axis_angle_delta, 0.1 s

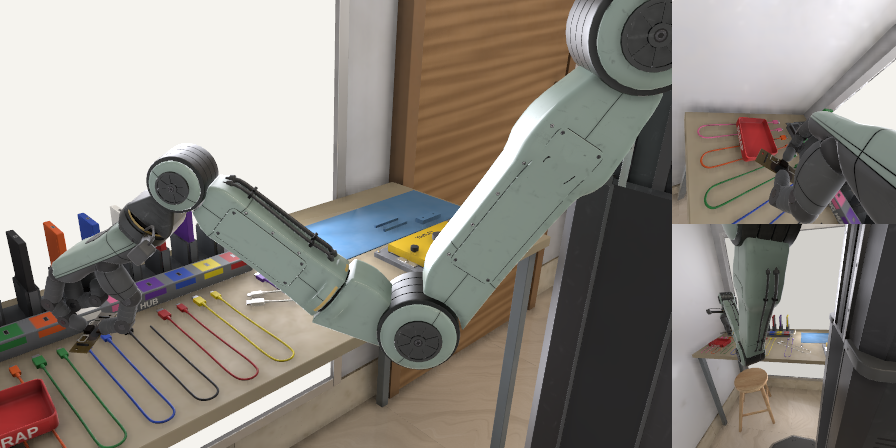R 532 -436 930, 5 -5 -100, 68 -73 7, 8, tips 23 36 129, 24 73 131, 8 54 76, -13 51 67. Base. Camera 714 300 1388, -58 -71 -39, -78 63 1

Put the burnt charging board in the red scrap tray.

position: 4.4 -1.9 -2.0; rotation: -0.67 -0.73 -0.09 0.7; gripper: 0.0; thumb: 0.1 0.5 -0.2; index: 0.1 -0.5 -0.3; middle: 0.0 0.0 0.0; ring: 0.0 0.0 0.0
base: 0.0 0.0 0.0
